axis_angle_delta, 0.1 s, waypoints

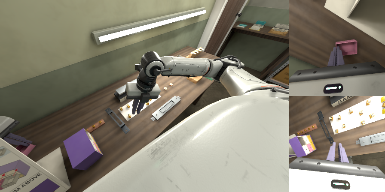R 370 -147 137, 9 24 -97, -32 -91 -26, 13. L 573 379 26, 0 0 -100, -70 72 0, 2. Base. Camera 135 -42 553, 54 -36 -76, -55 -84 0

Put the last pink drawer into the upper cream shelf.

right position: 0.1 0.0 0.0
left position: -0.5 -0.8 4.0; rotation: 0.12 0.14 0.98 0.6; gripper: 0.0
